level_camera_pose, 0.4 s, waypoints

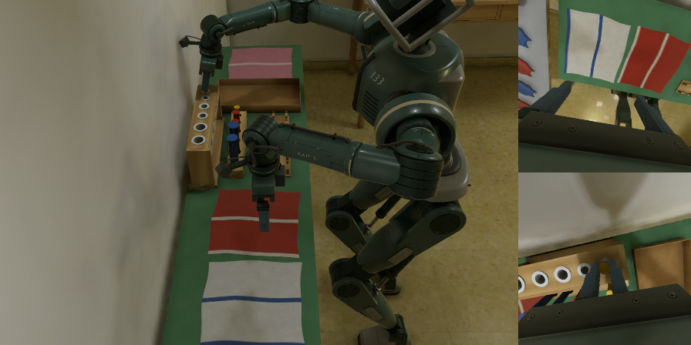R -217 1008 1465, -22 98 1, 2 0 100, 18. L -23 894 817, 0 100 0, 3 0 100, 110. Base. Camera 1195, -3 69 72, 100 4 0
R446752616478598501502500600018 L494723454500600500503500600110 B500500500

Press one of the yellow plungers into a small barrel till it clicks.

R446754616478598501502500600010
